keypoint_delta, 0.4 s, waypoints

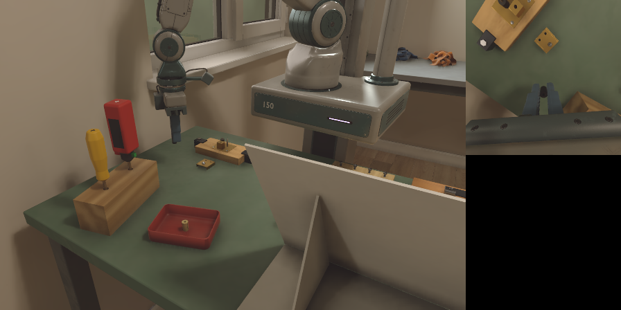R -147 334 784, -1 100 0, 29 0 -96, 11. Base. Camera 426, 0 45 90, 100 1 0

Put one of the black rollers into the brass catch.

R565508496508500497496500503 B500500500
